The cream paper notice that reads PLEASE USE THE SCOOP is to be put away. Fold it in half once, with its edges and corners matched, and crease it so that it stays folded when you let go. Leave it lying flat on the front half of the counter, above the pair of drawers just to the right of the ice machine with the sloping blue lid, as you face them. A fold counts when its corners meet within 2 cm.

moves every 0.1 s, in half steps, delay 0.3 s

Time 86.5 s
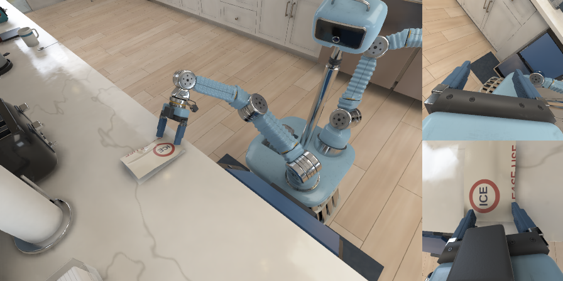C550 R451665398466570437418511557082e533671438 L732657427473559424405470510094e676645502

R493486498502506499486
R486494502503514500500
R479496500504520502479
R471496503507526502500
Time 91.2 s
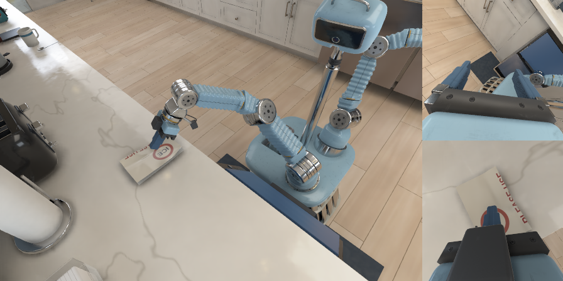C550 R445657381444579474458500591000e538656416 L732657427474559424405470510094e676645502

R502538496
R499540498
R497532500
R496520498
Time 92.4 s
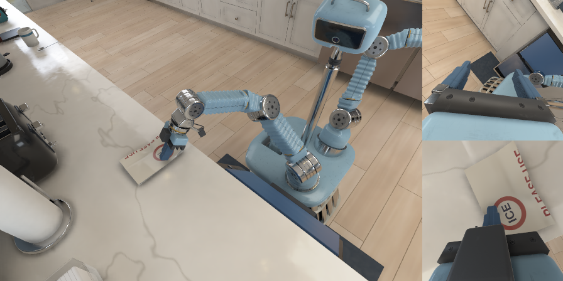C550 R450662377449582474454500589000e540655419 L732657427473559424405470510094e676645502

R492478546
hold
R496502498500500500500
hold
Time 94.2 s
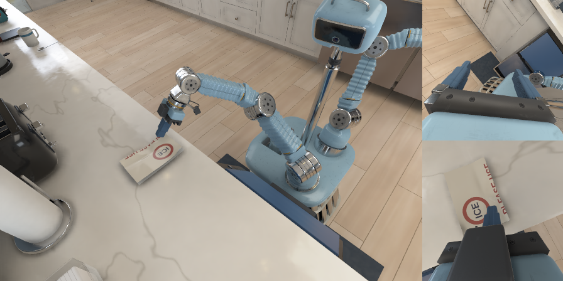C550 R444658401445576466448500585000e537661429 L732657427473559424405470510094e676645502

R497538503
R496534501
R497526500
hold
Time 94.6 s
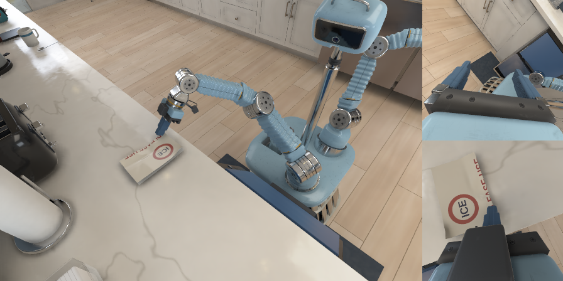C550 R442664405445575465446500584000e538663435 L732657427473559424405470510094e676645502

hold
R496512498
hold
hold
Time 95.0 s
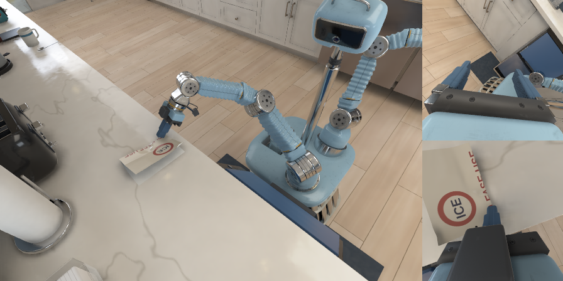C550 R442666405444575465446500584000e540664437 L732657427473559424405470510094e676645502

hold
hold
hold
hold
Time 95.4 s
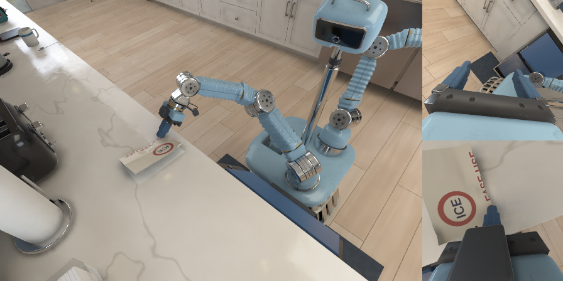C550 R442666405444575464446500584000e540664437 L732657427473559424405470510094e676645502

hold
R496500498
R496488498
R497474497
R501466492
R505462478
R509460467
R505472472
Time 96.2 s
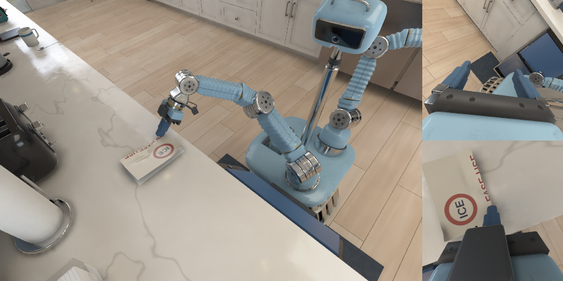C550 R442662405445575465446500584000e538663432 L731657427473559424405470510094e676645502

hold
hold
hold
hold
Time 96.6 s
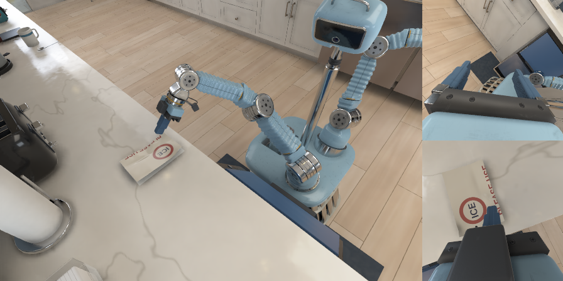C550 R444655400445576465446500584000e536661427 L732657427473559424405470510094e676645502

R476504468497492505529
R454508442492482512540
R444514430490478513500
R450516440491482511500
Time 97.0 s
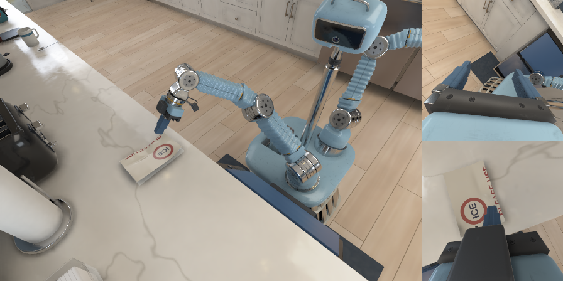C550 R442655399444575463445500583003e535661426 L732657427473559424405470510094e676645502

R455518446492484509500
R460524455495486507500
R470528470497490505500
R484530484
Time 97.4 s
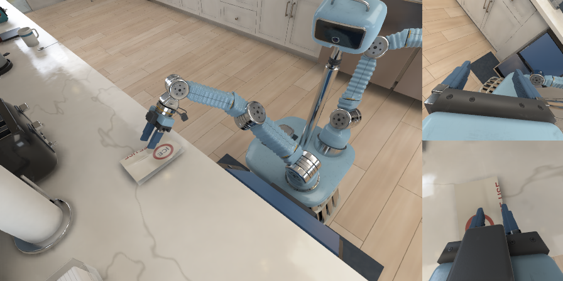C550 R433658386445568451434500575040e527667420 L732657427473559424405470510094e676645502

R493530495498498501500
R497530497
R496522498
R499510498
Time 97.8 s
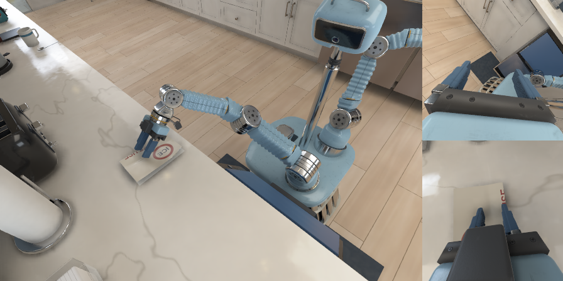C550 R429664382446566448430500572040e525670422 L732657427473559424405470510094e676645502

R500508503502506499500
R505508509503514497500
R509508516503526495500
R512510521505534493500
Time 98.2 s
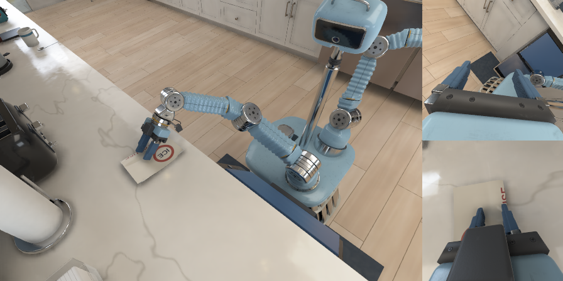C550 R429666382445565448431500573040e526670425 L732657427474559424405470510094e676645502

R514510522505538493500
R512510521505540493500e558458519
R512510521504540492500e555458506
R512510521504540492500e553458497
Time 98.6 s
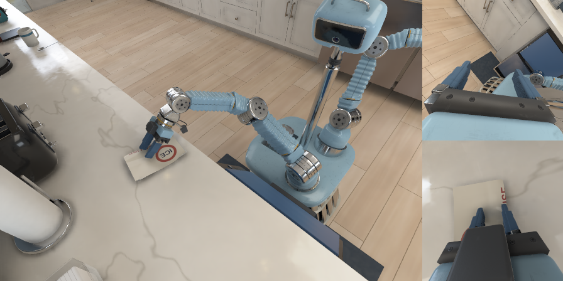C550 R432666386437567461448500585040e534664428 L732657427474559424405470510094e676645502

R511510522504542492500
R511510522504542492500
R512510524504540492500
R513510525501540492500
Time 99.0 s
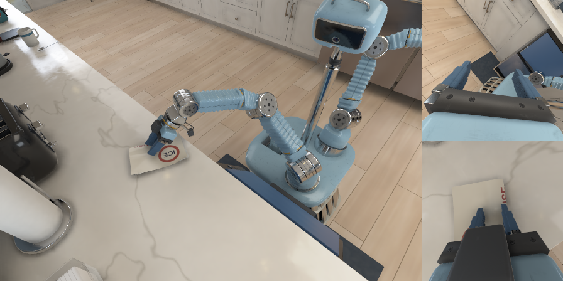C550 R435666390432570481473500596040e541657426 L732657427474559424405470510094e676645502

R513510525501542492500
R514510522501542492500
R514510522501542492500
R514510522501542492500
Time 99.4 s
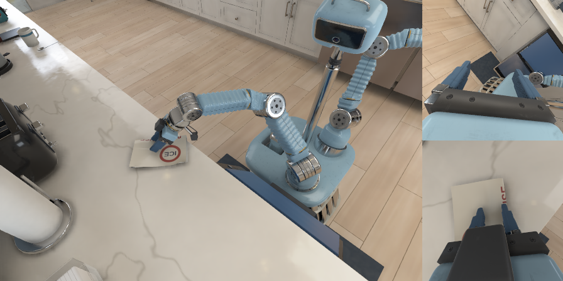C550 R439666395432573500500501600040e546651419 L732657427474559424405470510094e676645502

R512510524499542493500
R512510524499542493500
R512510524498542491500
R514510522498540491500
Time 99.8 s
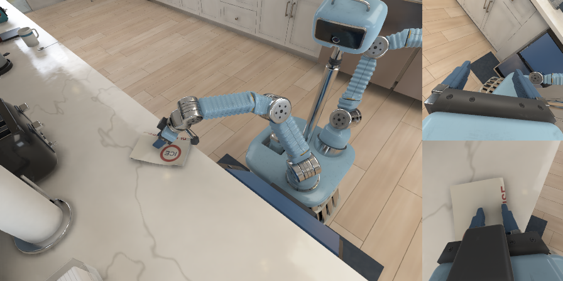C550 R442666400437576518528500596040e548648410 L732657427473559424405470510094e676645502

R512508524496540493500
R513508525496540493500
R518508527498538494500
R521508532498532494500
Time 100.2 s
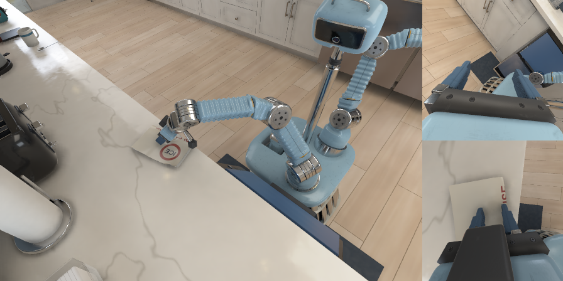C550 R446666404447579533553500585040e546648404 L732657427473559424405470510094e676645502

R525508536499522496500
R527508538
R526508533e556474526
R519508526
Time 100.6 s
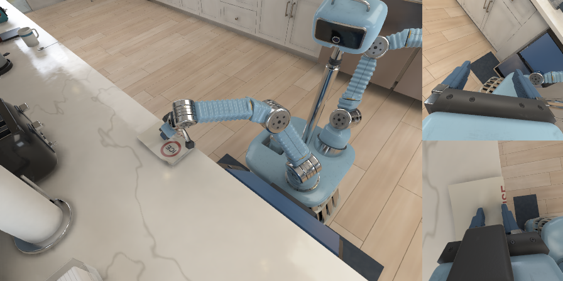C550 R451666410457580541569500572040e546648402 L732657427473559424405470510094e676645502

R509508516
R500508506
hold
hold
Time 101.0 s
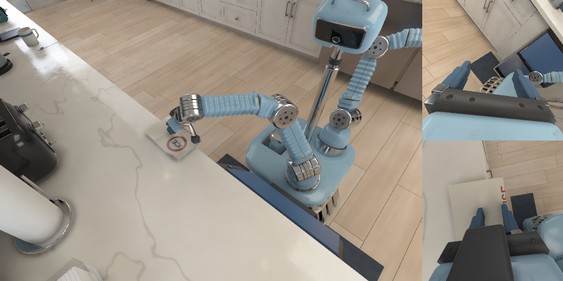C550 R456666416457580541570501571040e552645405 L732657427474559424405470510094e676645502

R496512501487500503500
R497514503476500509500
R500516503472500516500
R498516501474500519500
R497516500474500522500
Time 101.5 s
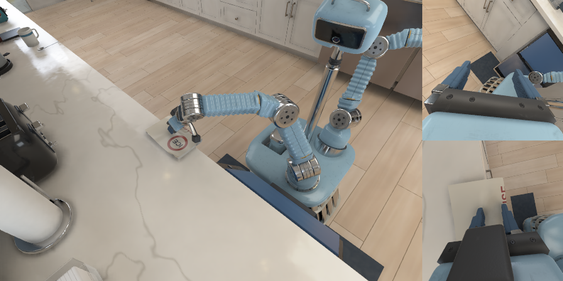C550 R456666416455581537570506571041e555644408 L732657427473559424405470510094e676645502

R497516500474500522500
R497516500475500523500
R496516498477500522500
R496516498475500523500
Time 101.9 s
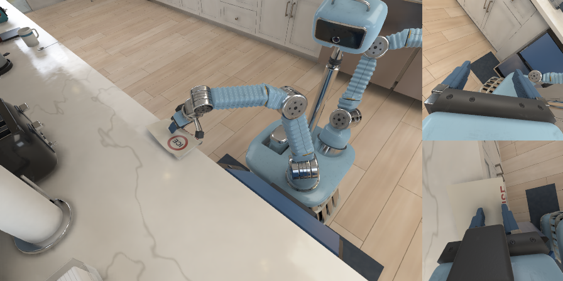C550 R456668416442579522567530568040e564642416 L732657427474559424405470510094e676645502

R496516498474500522500
R496516498474500522500
R496514498477500519500
R497512497486500512500
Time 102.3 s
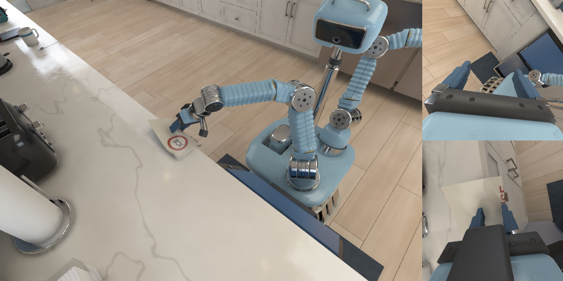C550 R456669416428569508559555559041e573642423 L732657427474559424405470510094e676645502

hold
hold
hold
hold
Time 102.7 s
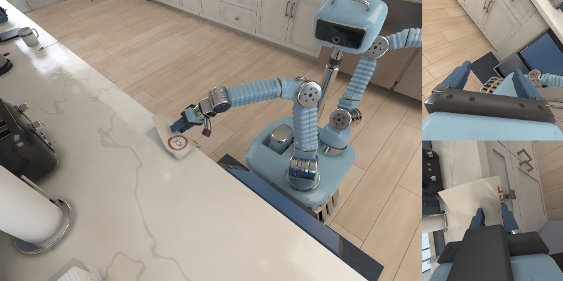C550 R456670416421561500552567553041e578643427 L732657427474559424405470510094e676645502

hold
R497506500512498487500
R497502500523498475500
R497500497530500470500
R497500497531500469500
R496502498531500469500
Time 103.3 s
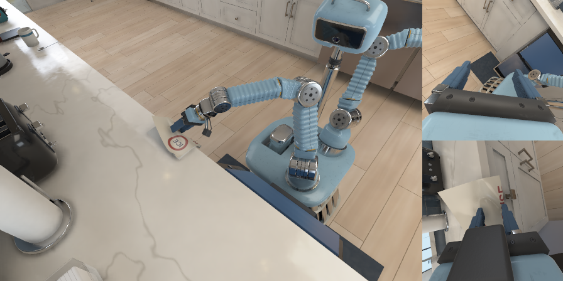C550 R456670416424565503555562556041e575643425 L732657427473559424405470510094e676645502

R494502500531500469500
R494502500532500470500
R494502500532500470500e460506468
R493500498528502471500
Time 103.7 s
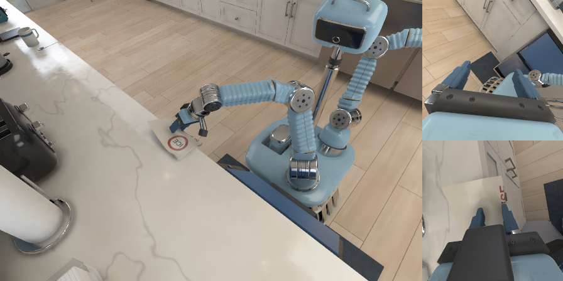C550 R457668416438577517565538566041e565642416 L732657427473559424405470510094e676645502

R492496499523502475500
R492488499520500480500
R492478496515500487500
R495468488
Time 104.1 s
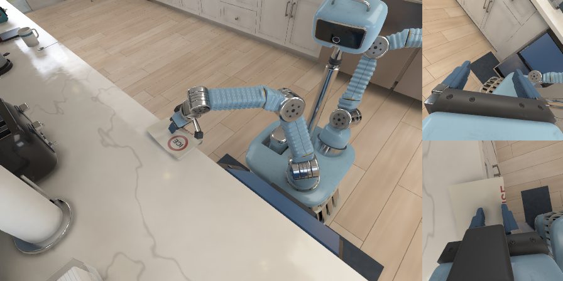C550 R456667416454582532570512570040e554645407 L732657427473559424405470510094e676645502

R498464479503498497500
R503458463502496499500
R508458454502494499500
R506474464
